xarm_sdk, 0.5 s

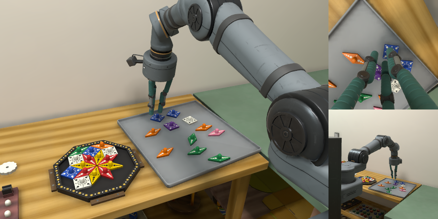R 769 40 60, 18 1 -98, 98 6 18, 22. Base. Camera -10 365 535, 79 -37 -49, -41 -91 3
arm.set_servo_cartesian([768.7, 39.9, 60.3, 169.5, 0.2, 93.2])
arm.set_gripper_position(145)
base.move(0.0, 0.0, 0.0)

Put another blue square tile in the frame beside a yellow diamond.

arm.set_servo_cartesian([784.6, 21.6, 47.6, 169.0, 0.1, 92.2])
